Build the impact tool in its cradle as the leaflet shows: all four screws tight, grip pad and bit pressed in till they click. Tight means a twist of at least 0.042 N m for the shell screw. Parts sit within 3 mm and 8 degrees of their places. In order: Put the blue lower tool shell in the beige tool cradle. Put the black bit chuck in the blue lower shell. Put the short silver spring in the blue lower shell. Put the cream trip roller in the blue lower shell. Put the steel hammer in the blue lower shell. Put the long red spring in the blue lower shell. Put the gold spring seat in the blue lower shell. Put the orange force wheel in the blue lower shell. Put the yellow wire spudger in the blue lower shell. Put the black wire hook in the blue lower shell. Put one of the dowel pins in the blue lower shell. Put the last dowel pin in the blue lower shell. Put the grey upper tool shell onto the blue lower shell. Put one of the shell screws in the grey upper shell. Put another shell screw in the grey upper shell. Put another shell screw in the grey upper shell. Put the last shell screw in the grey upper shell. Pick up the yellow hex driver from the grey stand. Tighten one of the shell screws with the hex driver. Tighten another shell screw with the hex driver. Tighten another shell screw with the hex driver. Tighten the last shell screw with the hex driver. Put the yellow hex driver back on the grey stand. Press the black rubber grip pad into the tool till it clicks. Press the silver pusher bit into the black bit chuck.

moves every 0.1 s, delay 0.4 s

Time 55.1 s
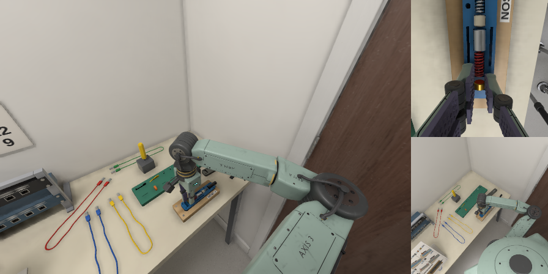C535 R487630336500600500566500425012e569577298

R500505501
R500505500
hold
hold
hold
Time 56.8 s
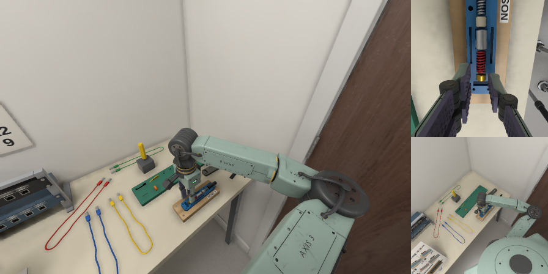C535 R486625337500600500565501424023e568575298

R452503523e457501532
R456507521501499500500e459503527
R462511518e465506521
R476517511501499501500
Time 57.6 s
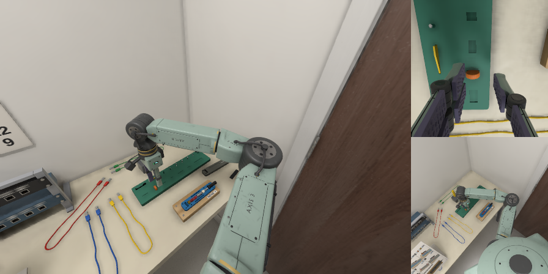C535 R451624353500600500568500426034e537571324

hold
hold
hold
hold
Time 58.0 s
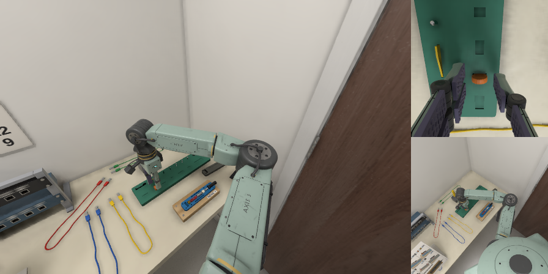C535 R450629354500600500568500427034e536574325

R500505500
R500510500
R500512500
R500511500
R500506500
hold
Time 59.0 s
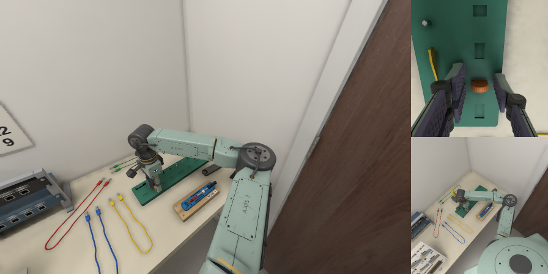C535 R450634354500600500568500427034e536576325

hold
hold
hold
hold
hold
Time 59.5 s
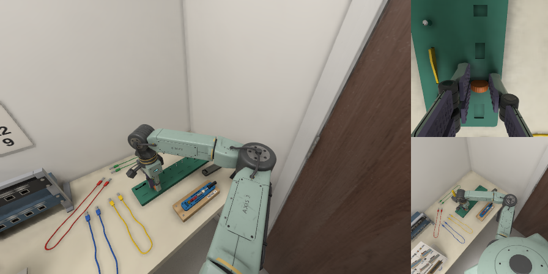C535 R450634354500600500569500427021e536576325

hold
hold
R501486500
R504472498
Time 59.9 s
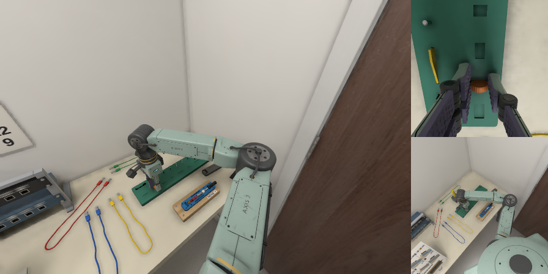C535 R450634354500600500568500427020e536576325

R517468490500501500500
R532474482
R544483476500501500500
R550491473499502500500
R551495472
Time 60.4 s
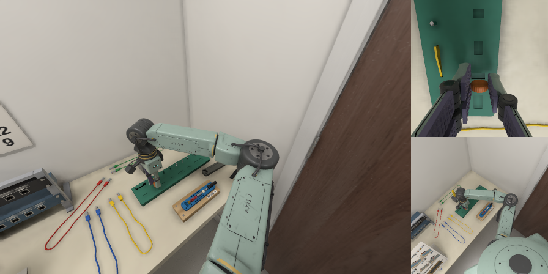C535 R451627353500600500568501427020e536573325

R549498473499502499500
R540507478
R530517484
R515523492
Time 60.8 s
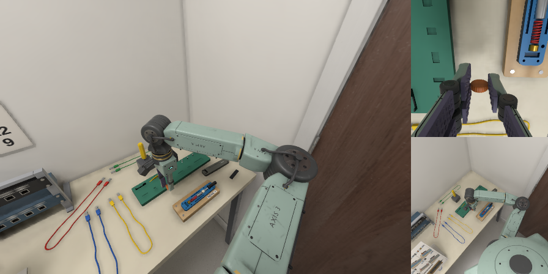C535 R472620342499600501567501425020e557570310

R505522497
R500513499
R500505499
hold
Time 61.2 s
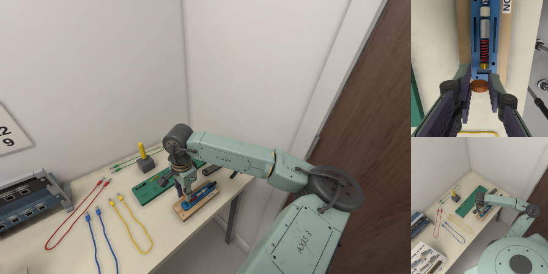C535 R485625334500600500566500425020e567574299

hold
hold
R500502500
R501505500
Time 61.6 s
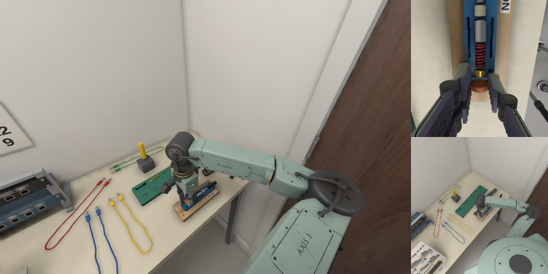C535 R485629334500600500566500425020e568576299

R501506500
R500506500
R500505500
hold
hold
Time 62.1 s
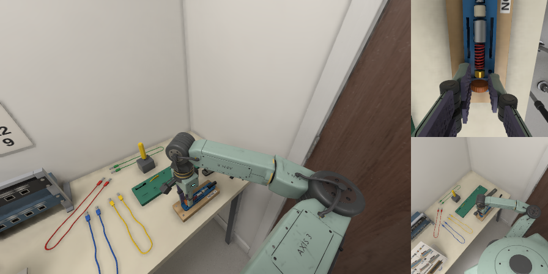C535 R485630334500600500566500425020e568577299

R500500500500500500514
R500500500500500500508
hold
hold
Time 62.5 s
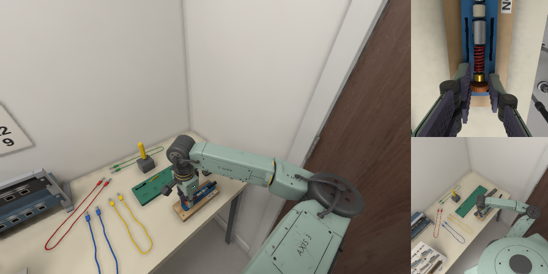C535 R485632334500600500566500425020e568577299

hold
R500491500
R499478500500500500485
R490473508
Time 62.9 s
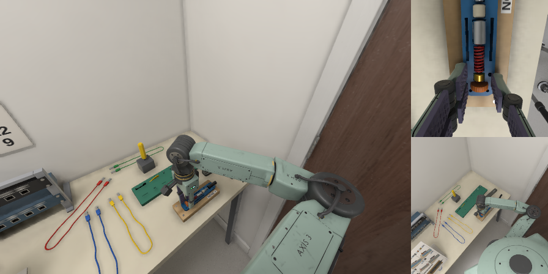C535 R485632334500600500566500425028e568577299

R477477519
R466487529500499500500
R461496533
R460502534500499500500
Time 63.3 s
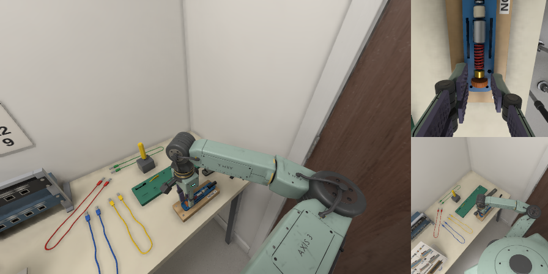C535 R485627334500600500566500425025e568575299

R459503535500499500500
R459504535
R460504535501499501500
R462507533
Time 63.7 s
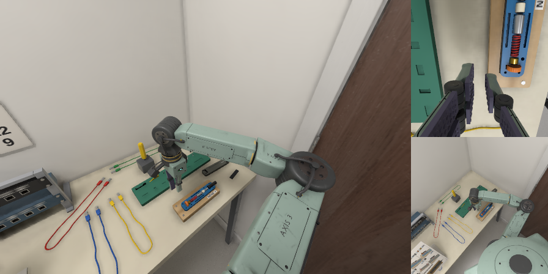C535 R473621345500600500566500425014e556570311

R466511529501499500500
R477517520501499500500
R489521510e489514506
R498517503
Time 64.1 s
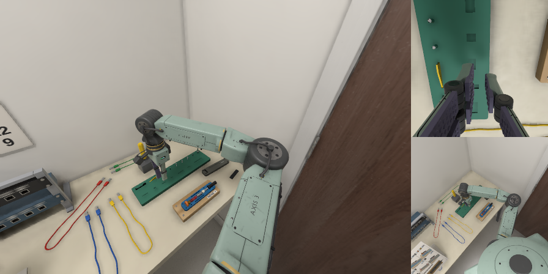C535 R456622360500600499567499426014e538570324

R500507501
hold
hold
hold
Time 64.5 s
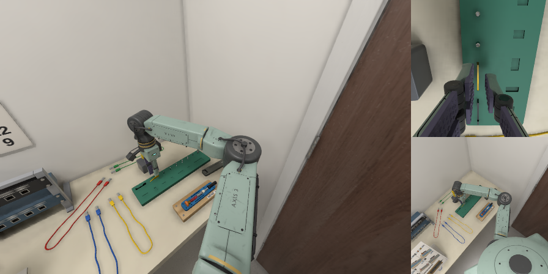C535 R446629368500600499568499427014e526574329

hold
R500504500
R500507500
R501508499
R501507499
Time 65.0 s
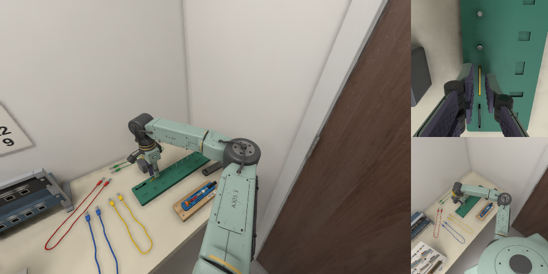C535 R446631369500600500568500427013e527575329

R500504500
hold
hold
R500500500500500500487
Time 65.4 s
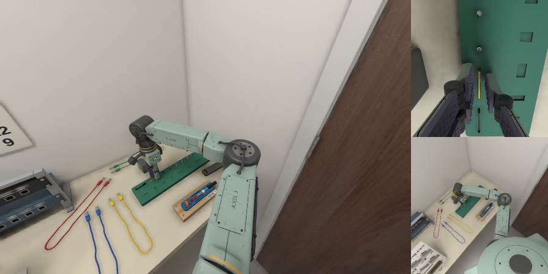C535 R446633368500600500568500427014e527576329

hold
hold
hold
hold
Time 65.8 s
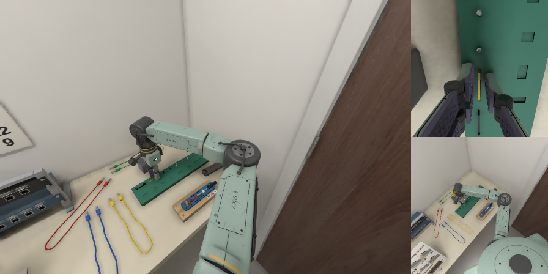C535 R446634368500600500568500427013e527577329

hold
hold
hold
R500488500
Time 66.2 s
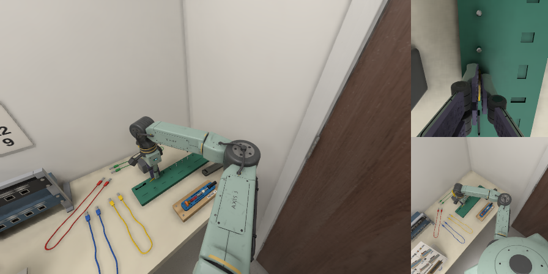C535 R446634368500600500568500427002e527577329

R502475499
R511467495
R523467490
R535478484500500500500
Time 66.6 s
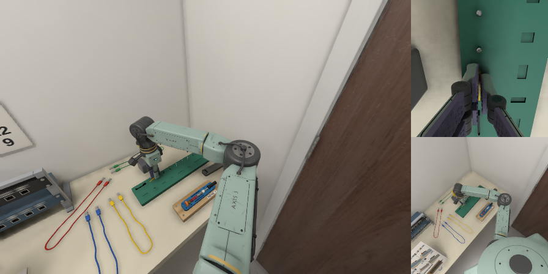C535 R446634368500600500568500427002e527577329

R543491480500501500500
R548498478
R549499478499501500500
R547500479
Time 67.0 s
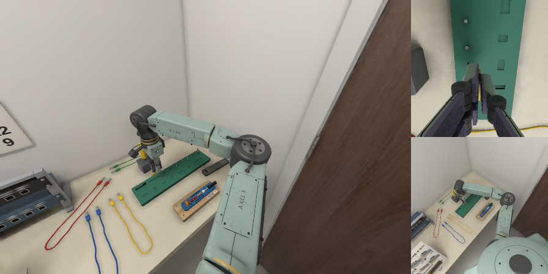C535 R452620366500600501568501427002e531571327

R547500479499501500500
R548500478
R544502480
R535511484499501499500
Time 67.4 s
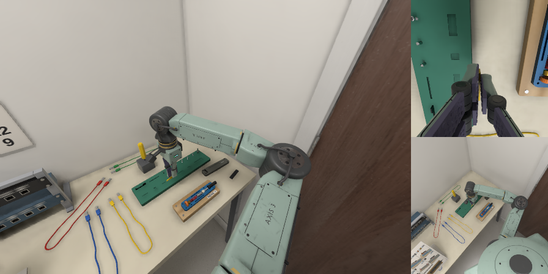C535 R471619356499600501567501426002e549570316

R523520490
R511523495
R504520498500500500500
R501512500
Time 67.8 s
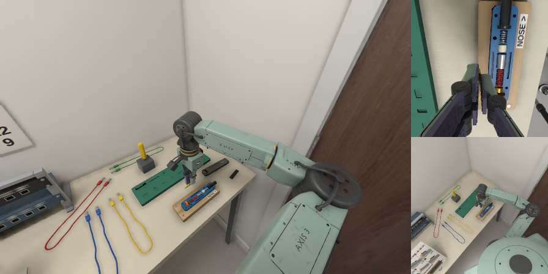C535 R492621347499600501566501425002e568573298

R500504500
hold
hold
hold
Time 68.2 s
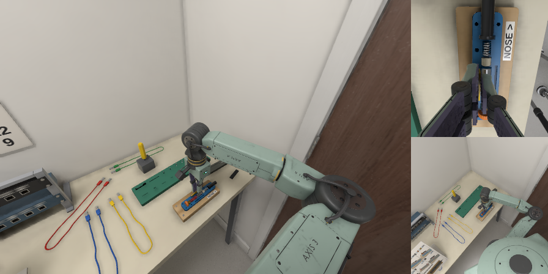C535 R495628345499600500566501425002e570577296

R498502502
R497503503
R498504502
R499505501
R500504500
hold
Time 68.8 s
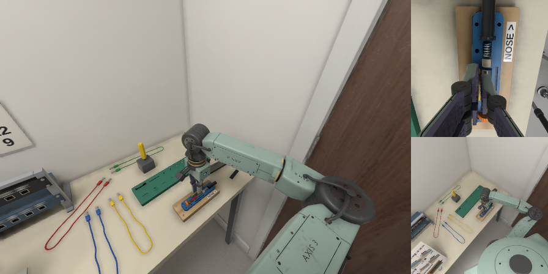C535 R494629346499600500566501425002e570577296

hold
R500500500500500500514
R500500500500500500503e500504501
R500499500
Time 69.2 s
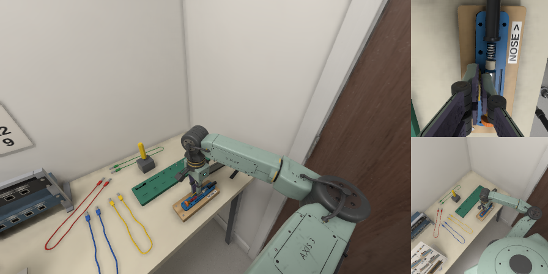C535 R494631346499600500566501425002e569578297

R500491500
R499479500500500500505
R487474502
R471477505500499500500
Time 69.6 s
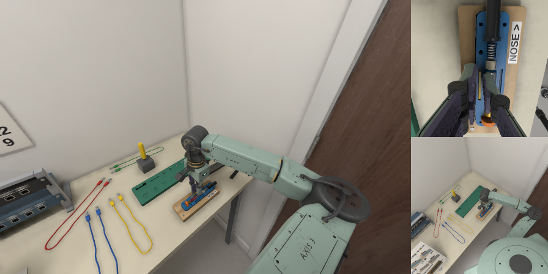C535 R494631346499600500566501425008e570579297

R458487508
R452497509
R449503509
R448503509500499500500
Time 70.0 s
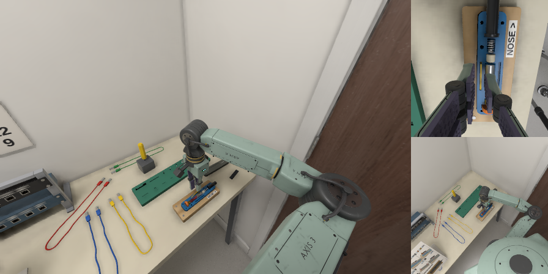C535 R492624347499600501566501425013e568576298

R449503509
R449503509
R450504510
R449504509501499500500
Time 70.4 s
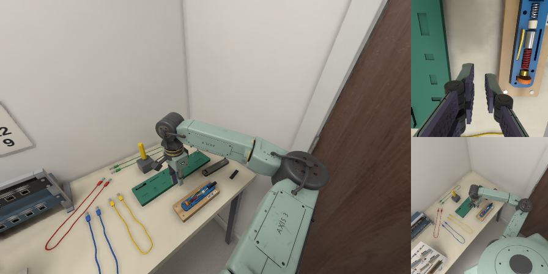C535 R470621351500600500567500426013e550571316

R453507508
R459512507
R475517505500500501500
R488520503
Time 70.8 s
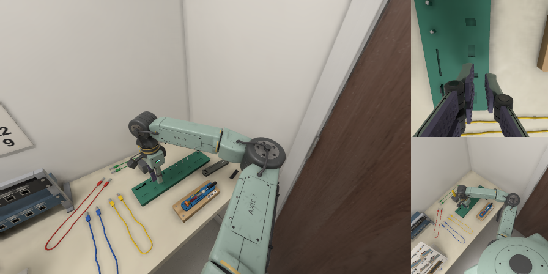C535 R451623354500600500567500426013e536570324

R498515502
R500507500
hold
hold
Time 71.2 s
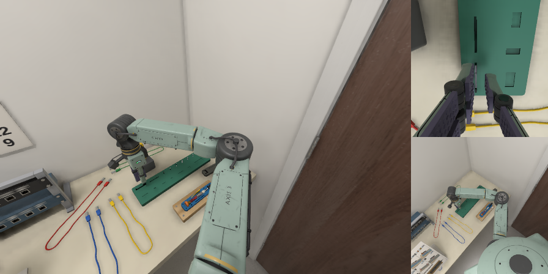C535 R435627357501600500568499427013e521572331

R500506499
R499510498500499500487
R499508498
hold
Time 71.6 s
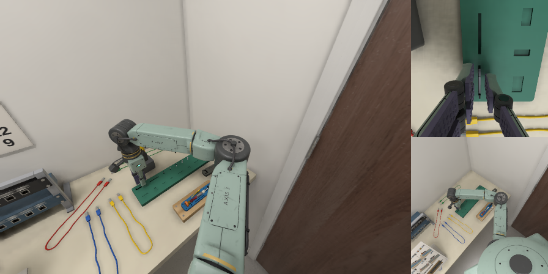C535 R434631358500600500568500427013e520574331

hold
R500500500
hold
hold
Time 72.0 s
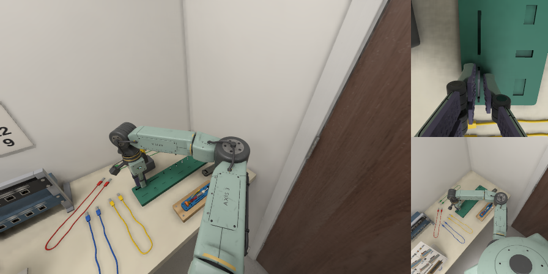C535 R434634357500600500569500427003e520575331

hold
R500488500
R502475500
R512466498
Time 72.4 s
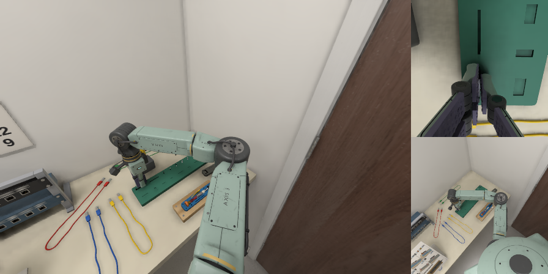C535 R434634357500600500569500427002e520575331

R525467495500501500500
R539479492e536494486
R546492489
R550499488
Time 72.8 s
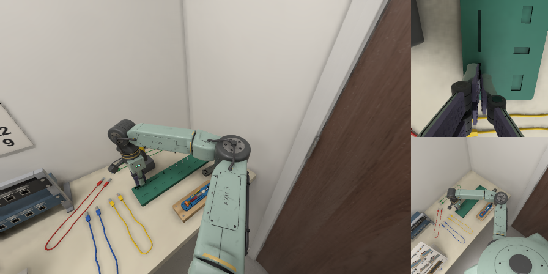C535 R434629357500600500569500427001e521573331

R552499488500501499500
R551499489
R552499489499501500500
R551500489499501500500
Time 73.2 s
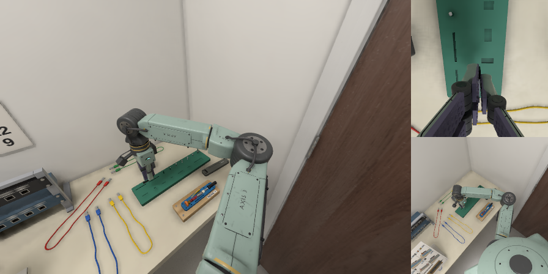C535 R451619353499600501568501427001e539569323

R552500488
R550500488
R549502489
R537510492499501500500
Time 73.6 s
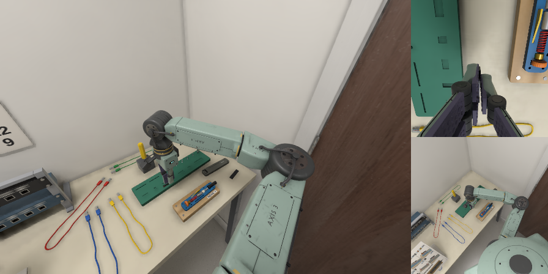C535 R470619349499600501567501426001e553570313

R525519495
R512523498500500499500
R504520499
R501512500
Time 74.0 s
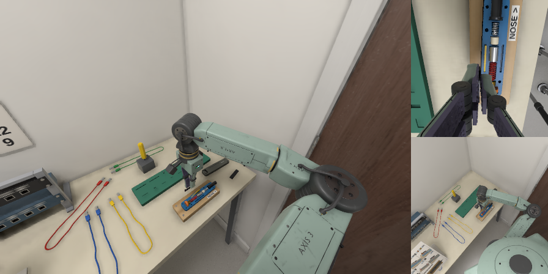C535 R491619344499600501567501425001e568573298

R500504500
hold
hold
hold
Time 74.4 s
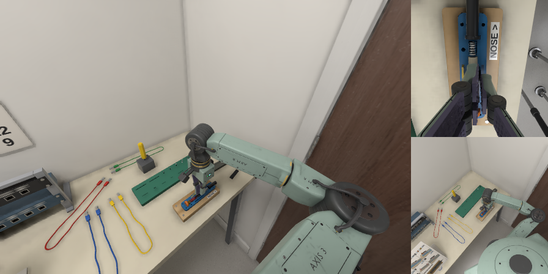C535 R498627342499600501566501425001e573578292

R501501499500499500500
R502503497500498500500
R502504497500498500500
R501505499
R500504500
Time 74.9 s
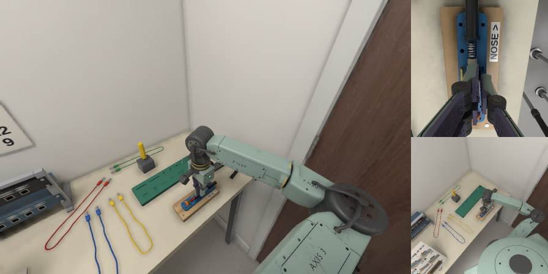C535 R498628342500600501566501425001e573578292

R500500500
hold
hold
hold
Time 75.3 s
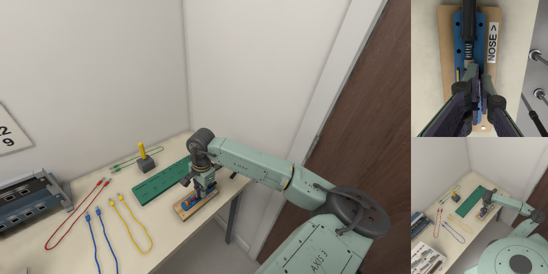C535 R498630341500600501568501427001e573579291

hold
hold
hold
R500501500
hold
hold
hold
R500501499
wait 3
R500501500
hold
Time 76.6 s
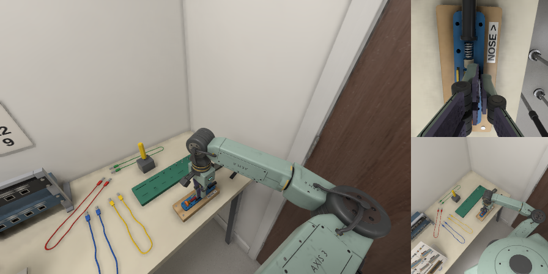C535 R498630341500600501568501426001e573579291

hold
R500501501
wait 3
R499501500
hold
hold
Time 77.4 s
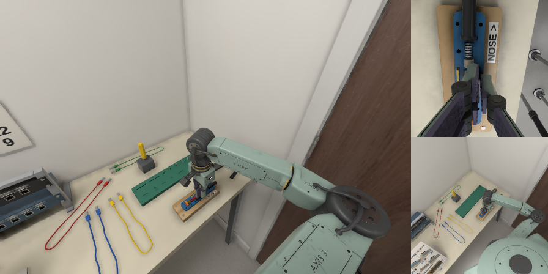C535 R498630341500600501568501426001e573579291

R500501500
hold
hold
hold
R501501500
hold
R501501499
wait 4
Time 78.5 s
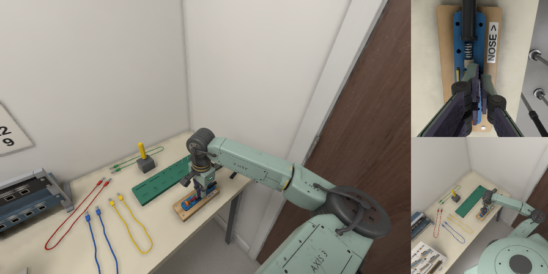C535 R499630341499600501568501427001e573579291

hold
R501501500
R501501501
R500501501
R499501501
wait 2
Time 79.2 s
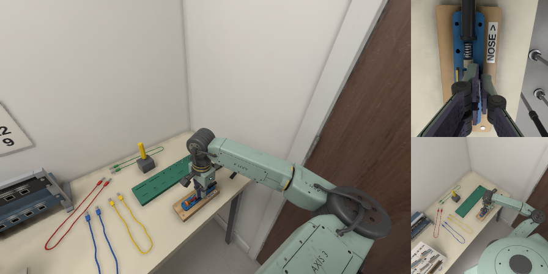C535 R499630341499600501568501427001e574579290

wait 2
R499501500
R499501499
hold
R500501499
hold
